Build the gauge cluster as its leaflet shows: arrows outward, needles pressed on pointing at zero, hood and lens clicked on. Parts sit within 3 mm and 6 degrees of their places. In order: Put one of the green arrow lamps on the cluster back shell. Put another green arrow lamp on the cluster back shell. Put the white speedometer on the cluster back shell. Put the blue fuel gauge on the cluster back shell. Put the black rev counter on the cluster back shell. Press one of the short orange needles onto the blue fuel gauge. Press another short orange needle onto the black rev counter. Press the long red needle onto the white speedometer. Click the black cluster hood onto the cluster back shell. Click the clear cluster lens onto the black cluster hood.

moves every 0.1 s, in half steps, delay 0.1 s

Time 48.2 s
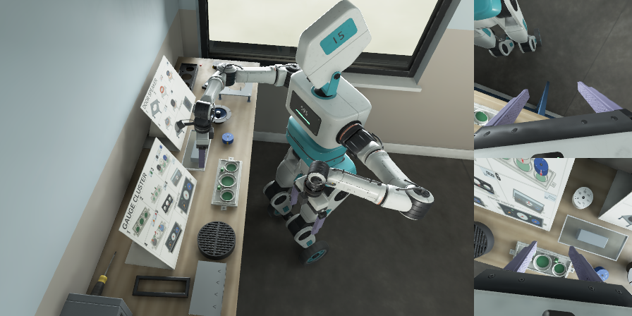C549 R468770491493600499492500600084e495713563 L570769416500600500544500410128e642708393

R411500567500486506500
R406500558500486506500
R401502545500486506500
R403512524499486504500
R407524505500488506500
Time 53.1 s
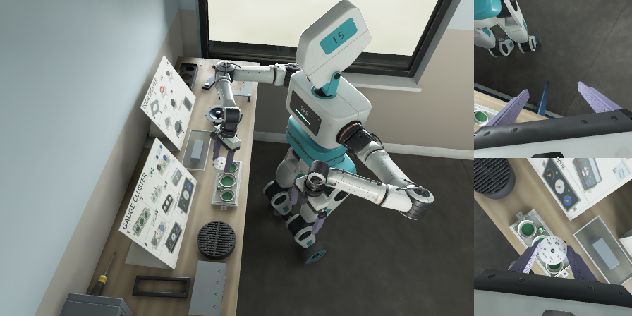C549 R493781487485598489437499578071e494717569 L570769416500600500544500410128e642708393

R516558486497494499500
R503534497497496499500
R500510500
hold
hold
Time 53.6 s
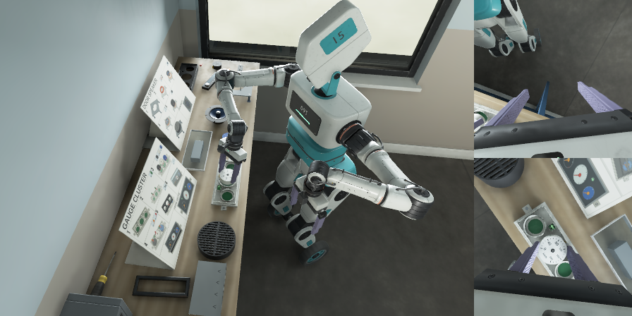C549 R498793483487598487433500574071e494723565 L570769416500600500544500410128e642708393

R501506502
R501514502
R499516503
R498512501
R500512500
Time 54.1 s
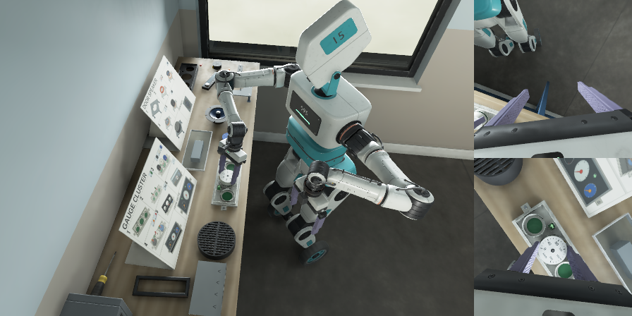C549 R498796483487598488433500575071e494725565 L570769416500600500544500410128e642708393

R500514500
R500514500
R500512500
hold
hold
